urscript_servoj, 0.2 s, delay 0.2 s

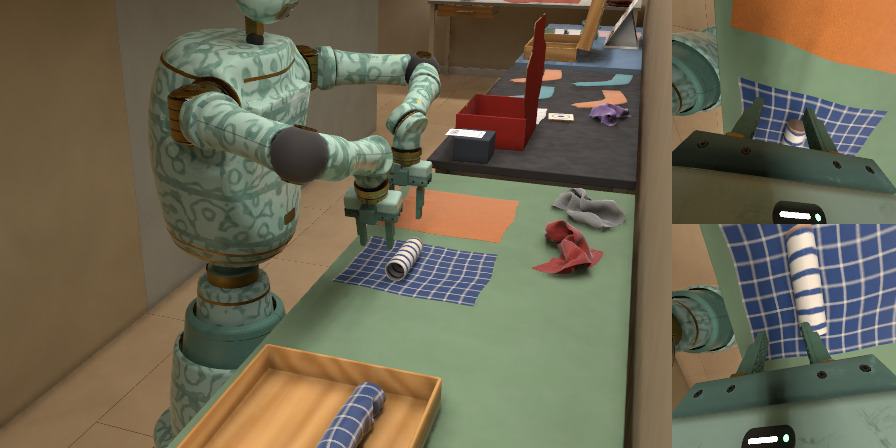R joints 100 35 -109 124 -119 67 -18, 380 -61 880, 0 29 -96, 100 0 0, 47. L joints 97 37 -104 123 108 -94 24, 388 127 878, 1 1 -100, 100 -3 1, 56. Torso joints 288. Base. Camera 805 -1463 1512, -32 87 -38, 94 34 0
servoj([1.7496, 0.6119, -1.8995, 2.1617, -2.0692, 1.1755, -0.3186]) # right
rq_move(146) # right
servoj([1.6976, 0.6407, -1.8134, 2.1459, 1.8833, -1.6416, 0.4214]) # left
rq_move(125) # left
set_torso([0.288])
set_base([0.000, 0.000, 0.0000])

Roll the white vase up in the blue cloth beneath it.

servoj([1.8049, 0.4997, -1.9839, 2.2479, -2.1663, 1.3579, -0.1772]) # right
rq_move(174) # right
servoj([1.6612, 0.5448, -1.8539, 2.2176, 1.8027, -1.6240, 0.5966]) # left
rq_move(167) # left
